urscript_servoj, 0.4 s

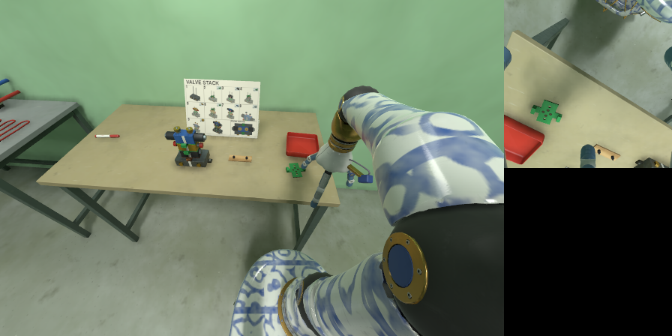R joints 21 -10 8 117 1 73 -104, 351 -61 237, 0 0 -100, 0 100 0, 142, tips 0 -82 147, 71 41 147, -71 41 147. Torso joints 510. Base. Head 0 48. Camera 19 151 673, 67 0 -74, 0 -100 0
servoj([0.3677, -0.1781, 0.1388, 2.0434, 0.0255, 1.2748, -1.8093])
rq_move(0)
set_thumb([0.000, -0.082, 0.147])
set_index([0.071, 0.041, 0.147])
set_middle([-0.071, 0.041, 0.147])
set_torso([0.510])
set_base([0.000, 0.000, 0.0000])
set_head([0.0015, 0.8387])

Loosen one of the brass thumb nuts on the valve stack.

servoj([0.3622, -0.1786, 0.1343, 2.0389, 0.0247, 1.2800, -1.8079])
set_torso([0.552])
